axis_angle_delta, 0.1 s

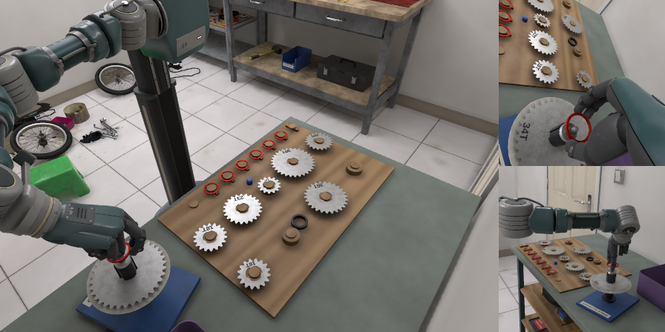R 428 -585 170, 2 2 -100, 66 75 3, 37, tips 15 21 125, 24 73 125, 6 73 125, -10 43 56, -22 41 51. Base. Camera 815 -719 653, -42 61 -67, 84 55 -4

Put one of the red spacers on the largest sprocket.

position: -0.2 -0.1 -1.0; gripper: 2.2; thumb: 0.0 0.9 -0.1; index: 0.0 -0.3 0.0; middle: 0.0 -0.6 -0.1; ring: 0.0 0.0 0.0; little: 0.0 0.0 0.0
base: 0.0 0.0 0.0
